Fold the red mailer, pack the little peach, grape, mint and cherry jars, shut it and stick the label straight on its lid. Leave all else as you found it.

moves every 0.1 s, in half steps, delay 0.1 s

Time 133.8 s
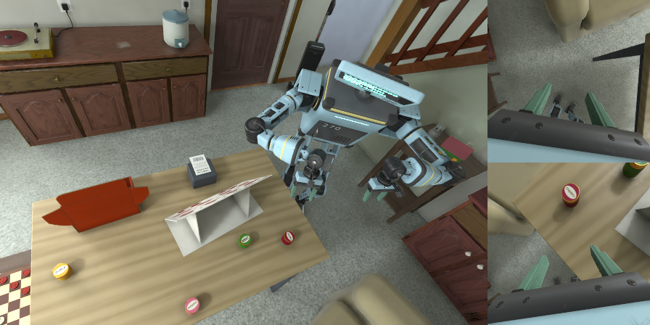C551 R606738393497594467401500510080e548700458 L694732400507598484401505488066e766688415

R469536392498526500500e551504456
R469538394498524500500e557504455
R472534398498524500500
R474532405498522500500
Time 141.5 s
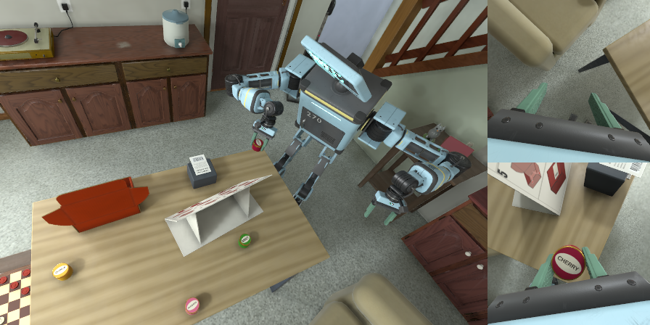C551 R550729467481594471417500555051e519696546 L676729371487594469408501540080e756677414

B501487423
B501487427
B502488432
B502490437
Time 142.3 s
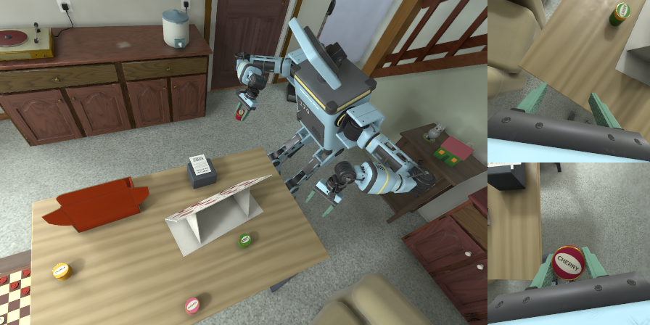C551 R531729515472594480442500581051e530696598 L614729380476594476429500570080e707677392

B501496479
B501498489
hold
hold
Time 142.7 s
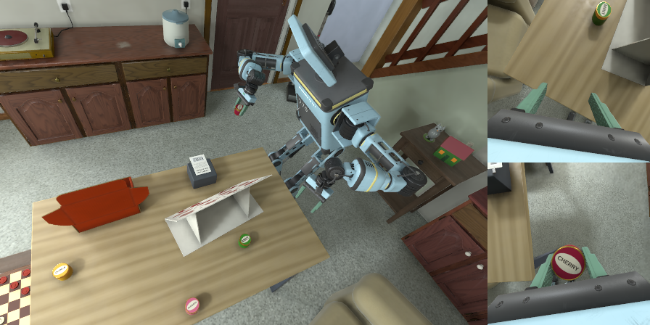C551 R530729523471594482447500585051e534696608 L605729384475594477433500574080e696677390

hold
hold
hold
L459512477
L418524454
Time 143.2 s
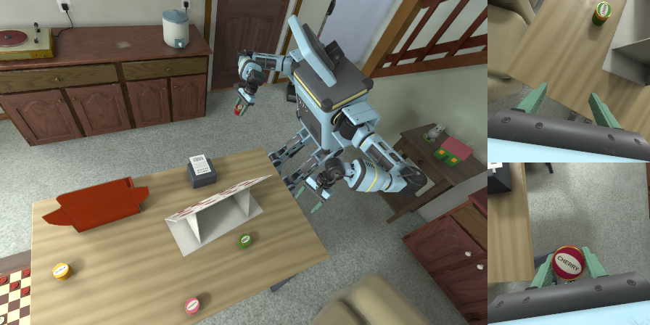C551 R530729523471594482447500585051e534696608 L605729384474594477433500574080e696677390

L400530445500502500500
L401528444
L402526448
L402528448
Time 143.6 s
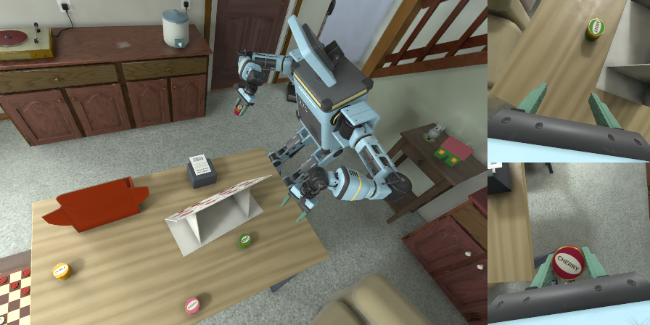C551 R530730523471594482447500585051e534696608 L586734372474594478433500575080e678681383

L402532448498502500500e400520494
L403536450e399518501
L401538453e395520508
L402540456
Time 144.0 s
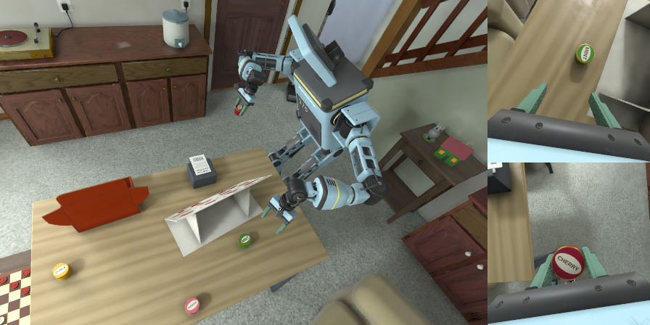C551 R530729523471594482447500585051e534696608 L565741361474594478434500575080e656686381

L405540460
L412540462
L442526473
L477510489
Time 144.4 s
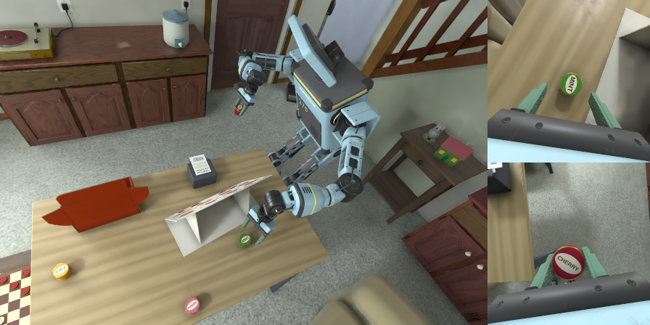C551 R530729523471594482447500585051e534696608 L545749351474594478434500575080e633692386

hold
L502500500500500500500
hold
L500504500
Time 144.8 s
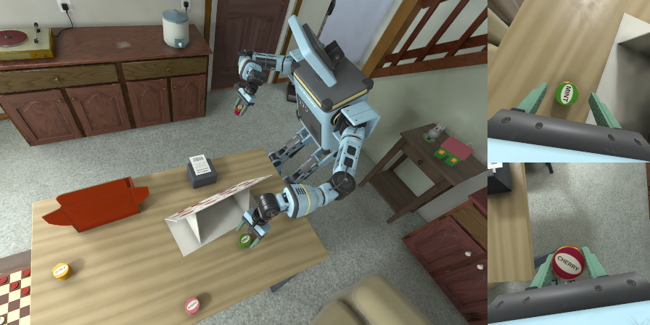C551 R530729523471594482447500585051e534696608 L542751350474594478434500575080e629692387

L500522500
L501546498
L501560498
L500560500
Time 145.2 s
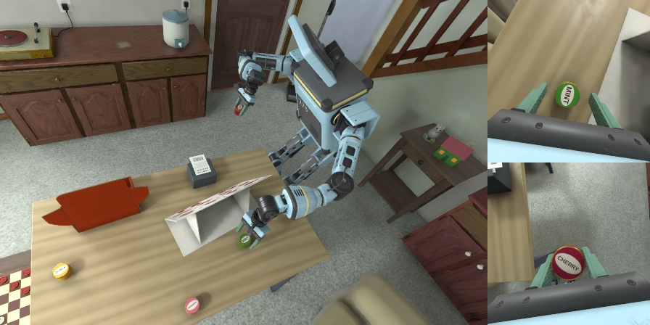C551 R530729523471594482447500585051e534696608 L542757350474594478434500575080e628696388

L500542500
hold
hold
hold
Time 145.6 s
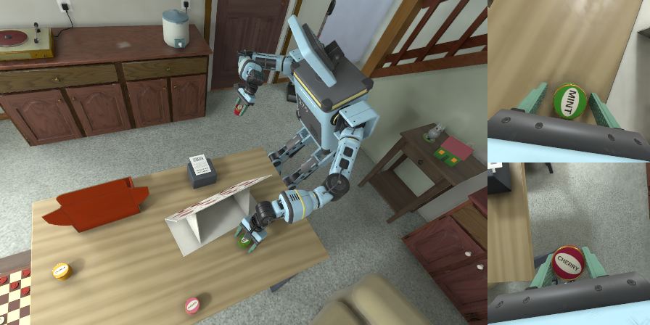C551 R530729523471594482447500585051e534696608 L542764349474594478434500575080e627699389

L500500500500500500463
hold
hold
hold
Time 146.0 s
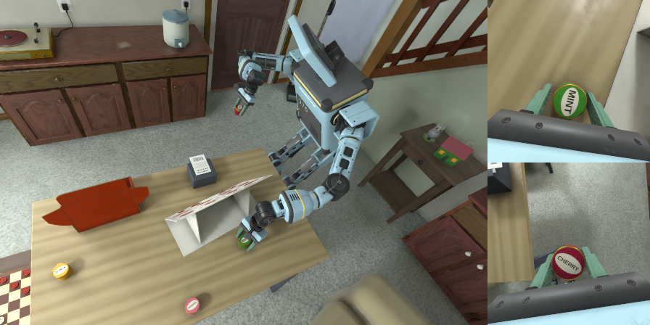C551 R530729523471594482447500585051e534696608 L542764349474594478434500575057e628699389

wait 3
L500496500
L502488500
L517452504e526468481
L539410509e558452469
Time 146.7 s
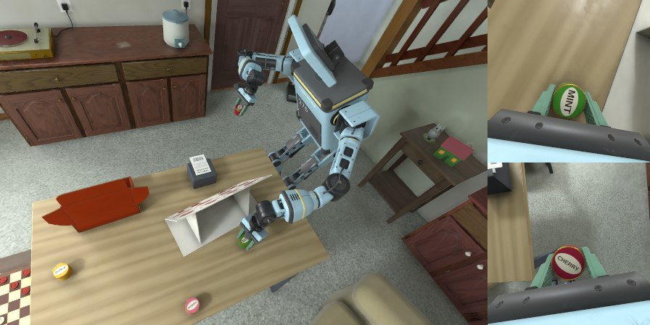C551 R530730523471594482447500585051e534696608 L543762350474594478434500575051e630696388

L563396521500502500500e586456466
L582414537500504500500e599460469
L595436548502506500500
L605452558502508500500
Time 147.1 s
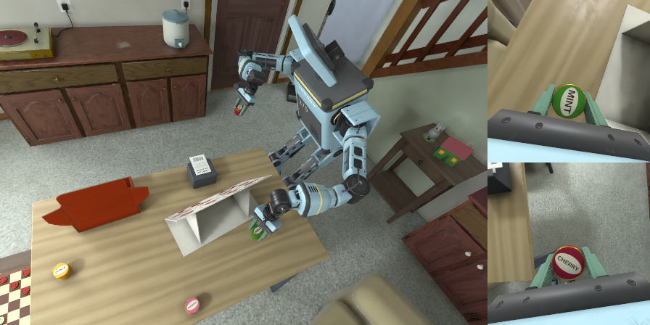C551 R530730523471594482447500585051e534696608 L555745355473594477435500576051e645689383

L608460562502510500500
L607464564502510500500
L602468569501508498500
L594470579500510498500
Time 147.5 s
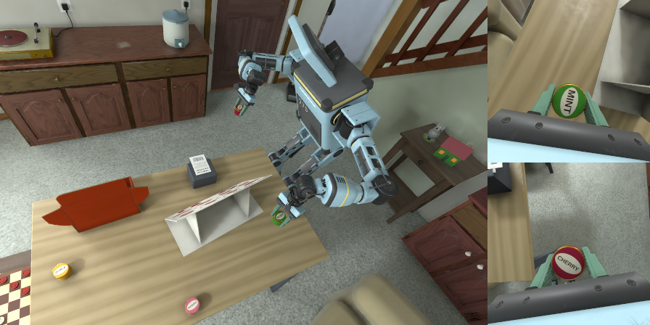C551 R530729523471594481447500585051e534696608 L580735370472594480441500581051e675682383

L573474595500510500500
L551478611502510500500
L520486623502512500500
L497492627502512500500
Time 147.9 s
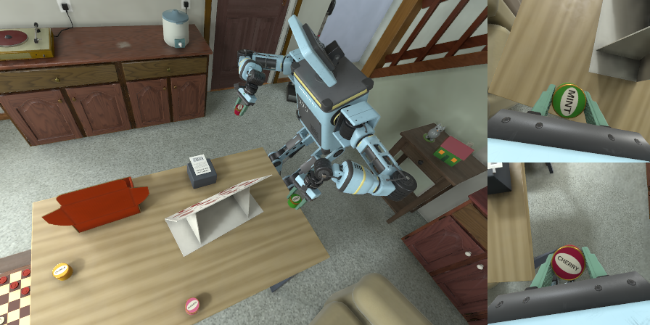C551 R530729523471594482447500585051e534696608 L593730389471594481446500584051e685679385

L474494626502512500500
L458496620502510500500e386518481
L441498612500510500500e359516490
L427498605500510500500e348518501
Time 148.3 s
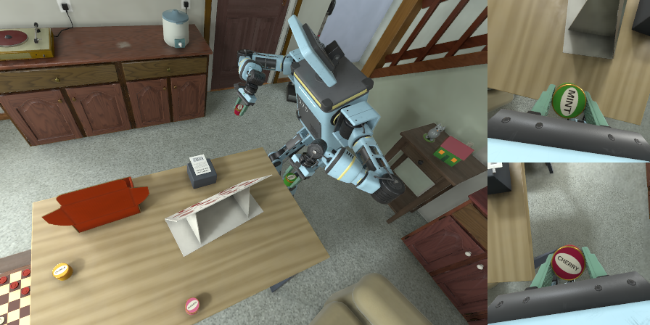C551 R530729523471594482447500585051e534696608 L588729415470594484454500589051e669682382

L420500600502510500500e346518518
L421500596500510500500e354514533
L448498565500508502500
L482500525
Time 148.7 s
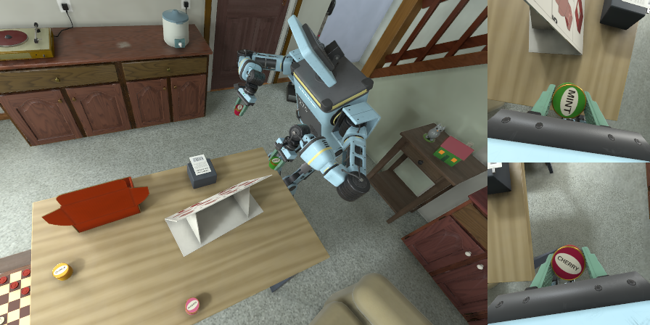C551 R530729523471594482447500585051e534696608 L569729439469594486461501592051e632686386

L499500502
L502500500500500500500
hold
L500498500
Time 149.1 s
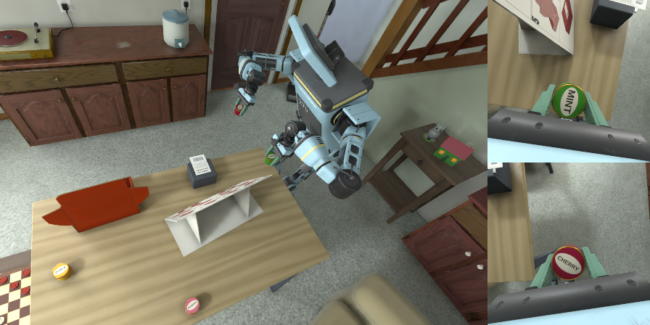C551 R530729523471594482447500585051e534696608 L569729441468594487462500592051e631686386

B500497498
B500492493
B500486487
B499479481
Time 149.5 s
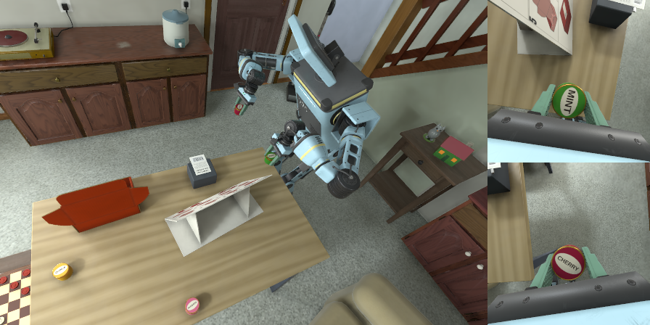C551 R529729525471594482447500585051e534696610 L567729442468594487463500593051e629686387

B499474477
B499470473
B498467470
B498466469
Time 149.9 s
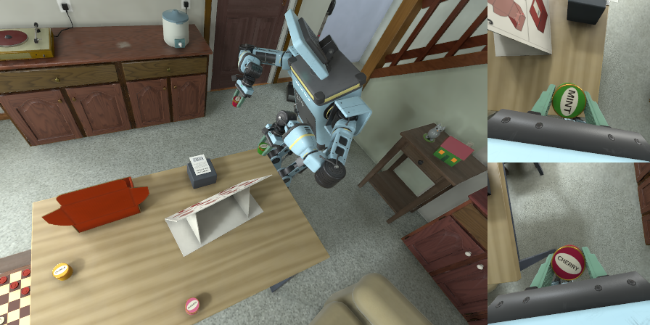C551 R526729544470594484453500588051e536696628 L558729458467594489469500595051e616686399

B498466470
B499468471
B499470473
B499474476
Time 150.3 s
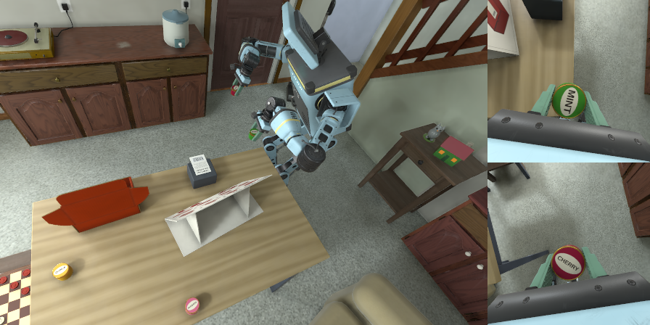C551 R523729572468594487463500593051e542696657 L546729484467594493479500598051e596686421

B499478480
B499484485
B500491492
hold
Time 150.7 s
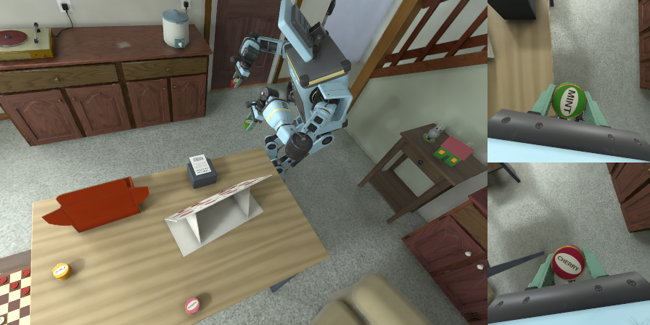C551 R522729587468594488468500595051e546696668 L541729498466594494484500599051e589686430

B504499501
B510497502
B517493503
B523490505
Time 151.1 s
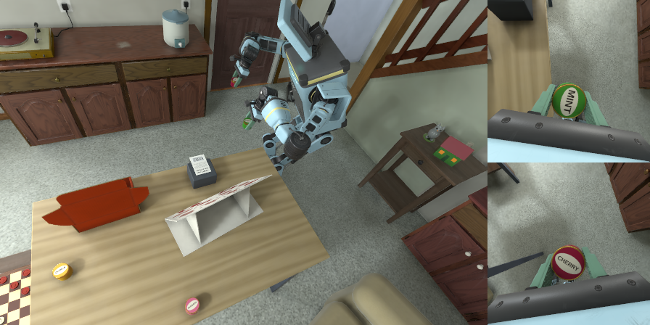C551 R521729587467594489468500595051e544696669 L540729498466594495484500599051e587686431

B529488506
B534486507
B539484509
B544483510
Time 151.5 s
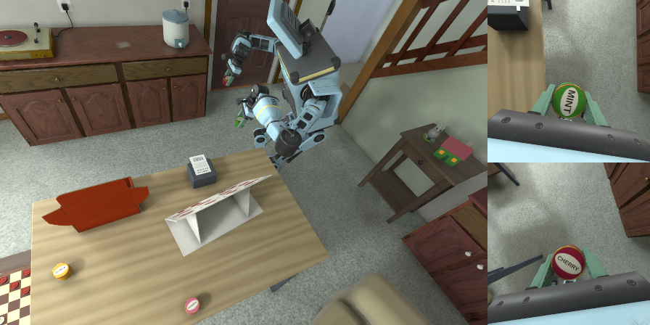C551 R507729589468594488466500594051e529696670 L528729500466594494483500598051e577686433

B549481511
B554479512
B557478512
B561477513
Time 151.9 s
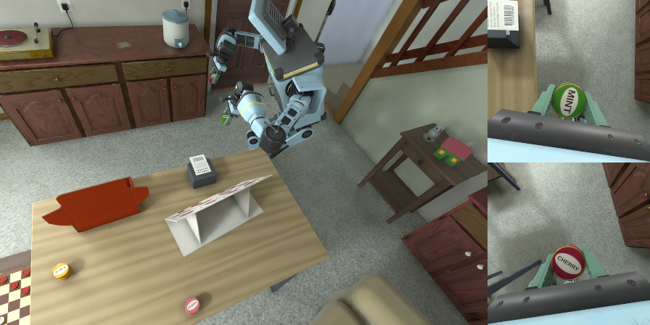C551 R481729589468594487462500593051e496696672 L505729501466594493479500598051e554686436

B563476514
B565475514
B566474514
L500500500 B567474515
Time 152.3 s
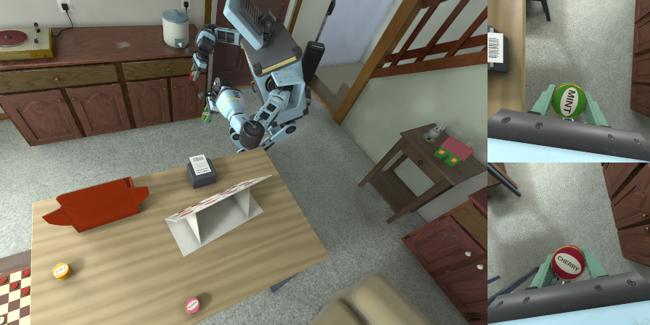C551 R451729589469594486459500591051e462696672 L478729501467594491475500597051e529686439

B567474515
B567474515
B566475514
B564476514
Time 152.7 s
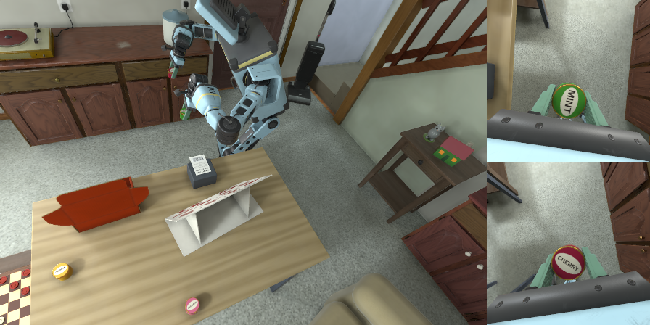C551 R419729586469594484454500589051e426696670 L450729501467594490470500596051e504686441

B561476513
B559477513
B556478512
B552480512
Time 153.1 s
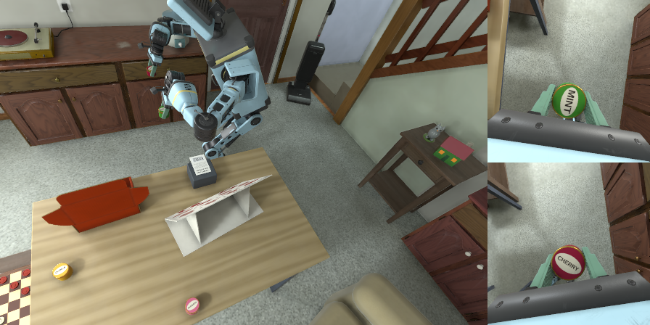C551 R390729584470594483451500587051e394696667 L424729499468594489467500594051e482686441

B547482511
B543483509
B539485508
B533487507
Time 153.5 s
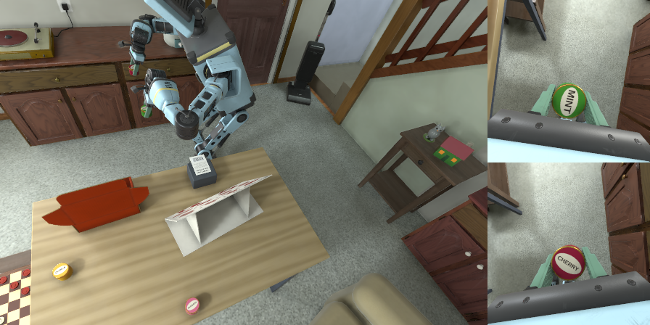C551 R370729580471594482448500586051e376696665 L407729497468594488464500593051e469686441

B527489506
B521491505
B515494504
B509497502
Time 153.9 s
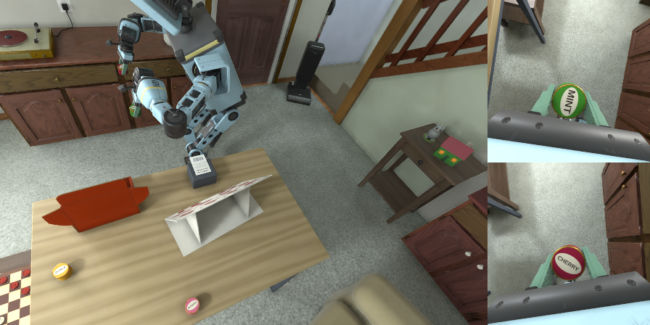C551 R357730578471594482447500585051e361696663 L395729496469594487462500593051e458686441

hold
B502498504
B505495510
B510492516
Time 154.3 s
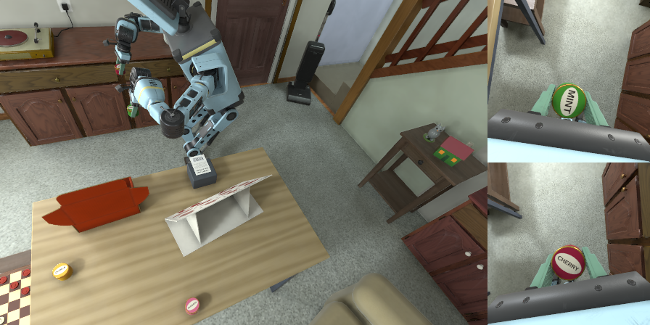C551 R354729577471594481446500584051e358696662 L394729495468594487461500592051e456686441

B514489521
B517487528
B520485533
B524482538
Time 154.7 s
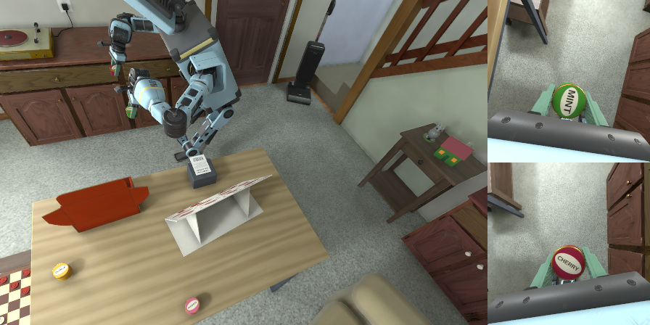C551 R347729571473594479440500580051e342696654 L392729491470594484454500589051e460686442

B527479544
B530477549
B534475554
B536474558
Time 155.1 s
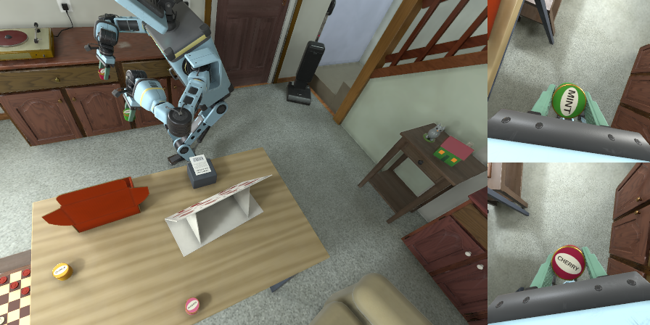C551 R335729557476594476429500571051e316696637 L391729485472594480443500582051e465686445

B538473562
B541471566
B544469570
B545467572
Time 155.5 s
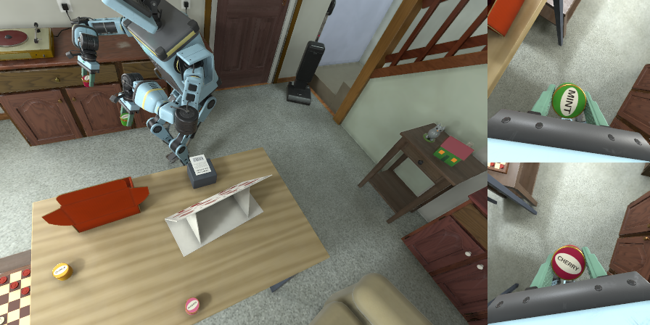C551 R324729537480594472419500558051e295696617 L391729476476594476430500571051e470686449

B546467574
B548466577
B549466579
B550465580
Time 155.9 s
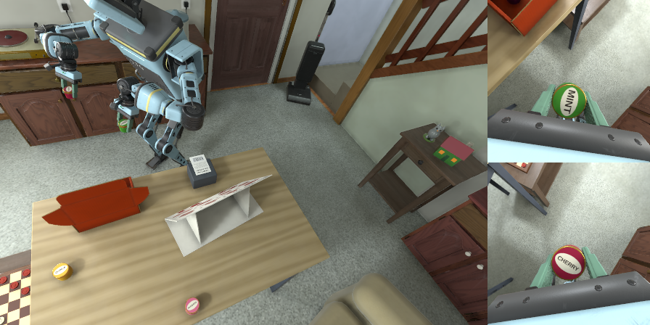C551 R313729505488594468406500535051e262696569 L393729463483594470414500551051e477686458

B551464581
B551464581
B551465580
B550465580
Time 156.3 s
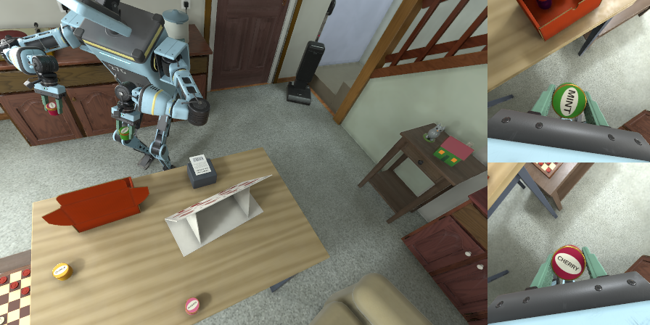C551 R310729476495594466401500514051e248696534 L398729453489594467405500531051e480686465

B549465579
B548466577
B547467575
B546468574
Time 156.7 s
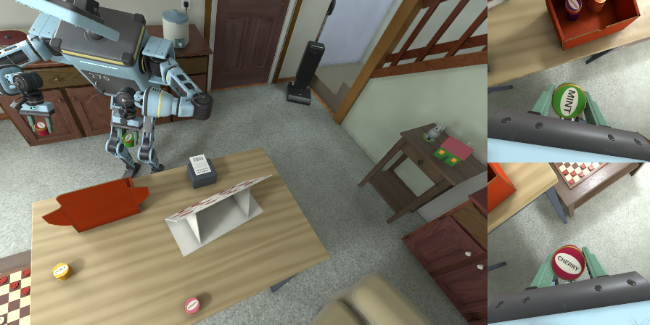C551 R314730444504594466401500490051e240696486 L405729442498594466400500507051e482686474

B544469571
B542470567
B539471563
B537472560
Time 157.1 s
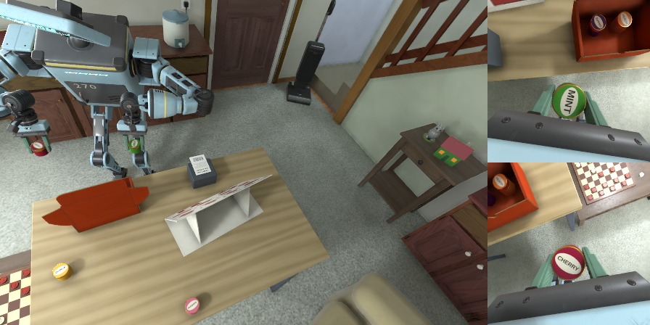C551 R325730417511594468405500468051e244696441 L414729435505594466401500485051e483686483

B534475556
B532477552
B528479546
B525481541
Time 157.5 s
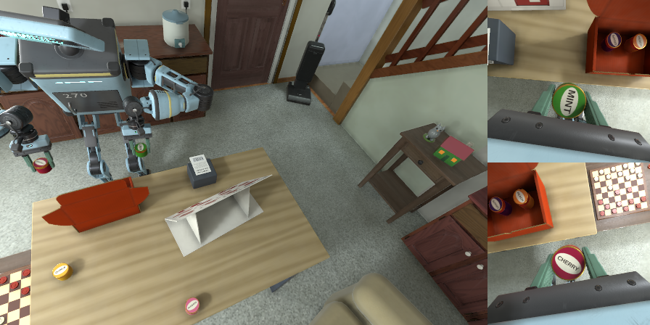C551 R339730396517594470413500451051e256696401 L423729431511594468406500467051e481686491

B522483535
B519485530
B515488525
B511491519
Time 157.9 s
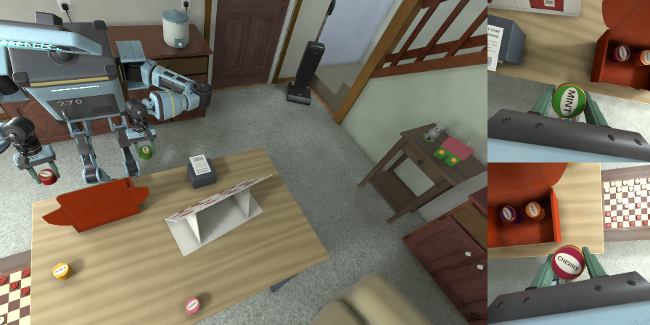C551 R348730385520594472418500442051e264696383 L428729429515594469410500457051e479686495

B507494513
B504497507
hold
hold
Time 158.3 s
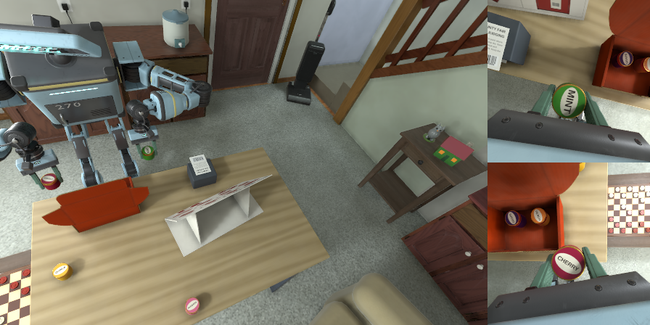C551 R351729382521594473420500439051e267696379 L430729428516594470411500454051e479686496

hold
R537512501500496500500
R576528499500494500500
R593534499500494500500
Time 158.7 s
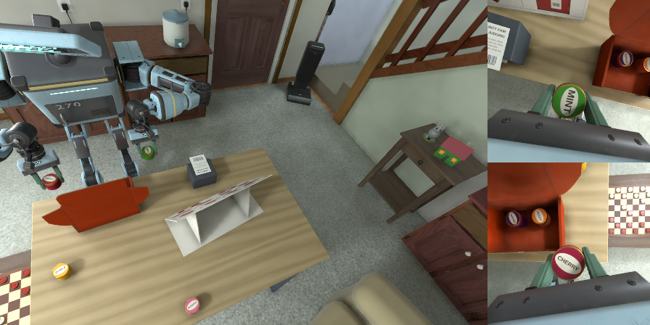C551 R354730383521594473421500439051e270697379 L430729429516594470411500454051e479686496

R591532502500492500500
R589530502500492500500
R585528501500494500500e575508502
R551516499498496499500
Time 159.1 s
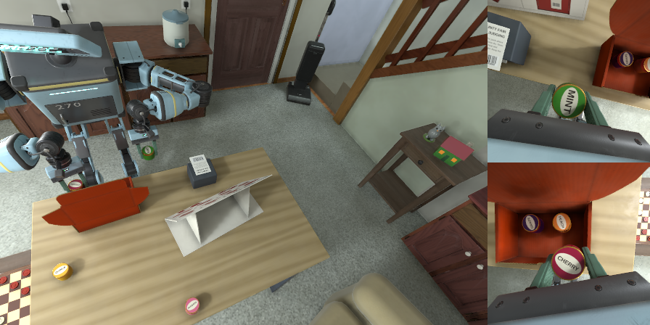C551 R374738383522594475425500434051e289702378 L430729429516594470411500454051e479686496

R516504500
hold
hold
hold
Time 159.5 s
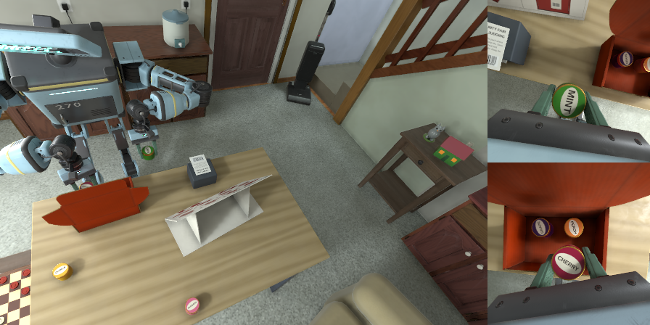C551 R381740384523594474426500433051e294702379 L430729429516594470411500454051e479686496

hold
R501498498
hold
hold
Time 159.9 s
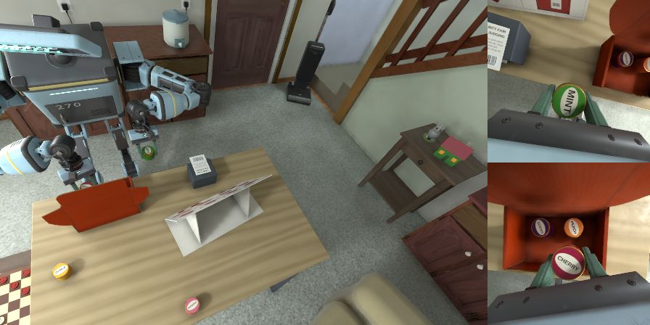C551 R381740383523594474426500433051e294702378 L430729429516594470411500454051e479686496

R500500500
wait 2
R498540499
R496582499
R494594500
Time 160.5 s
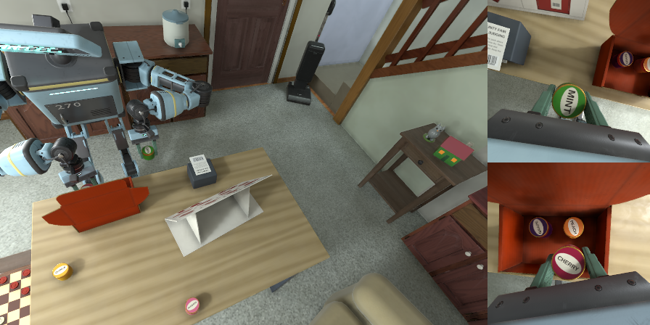C551 R381749383523594474426500433051e293707380 L430729429516594470411500454051e479686496

R494582500500500500500
R496564499
R498544500e496514507
R500520500e499502502
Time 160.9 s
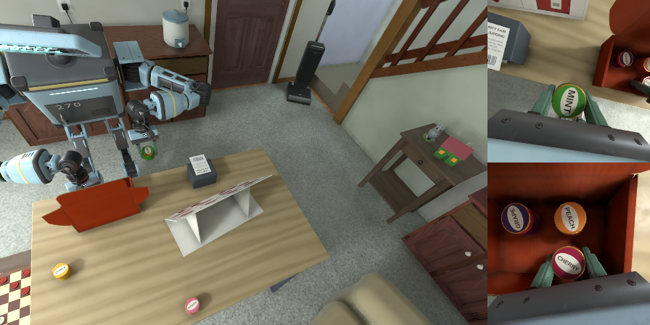C551 R380763383523594475426500433051e291713382 L430729429516594470411500454051e479686496

R500506500
hold
hold
R500498500500500500515
R500496500
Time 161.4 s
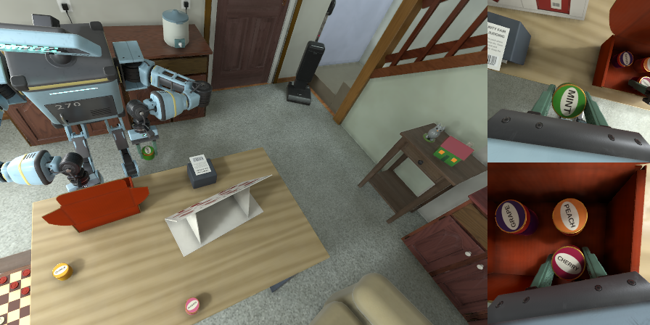C551 R380764383523594474426500433055e291713382 L430729429516594470411500454051e479686496

R500490500
R500480500 L495500495
R500446500 L469510467500508500500
R498412499 L443520436500514500500
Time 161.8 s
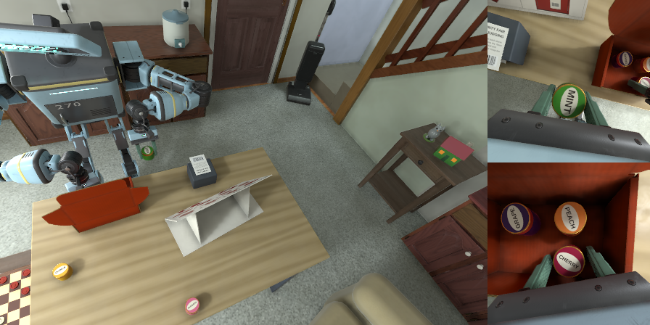C551 R380761383523594474426500433066e291713382 L429729427516594469411500454051e479686495

R483402490502500501500e493450481 L429524421500518500500
R463414483503500503500e475450482 L428522419500518500500
R437438470504500507500e450460488 L428522419498518500500
R416464461506500509500e427472496 L428522419498518500500
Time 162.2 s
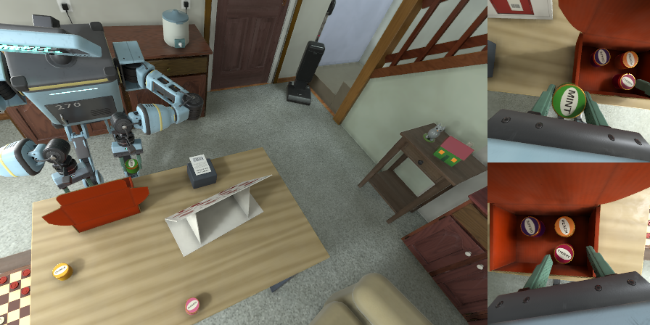C551 R372740379520595476426499433066e286701378 L413735408511594468405500468051e468691471

R405478458506502509500e416478502 L426522420498518500500
R403484458506502509500e415478507 L432522426500518500500
R402484456506500509500 L458512455
R405484458507500511500 L486502485498504500500
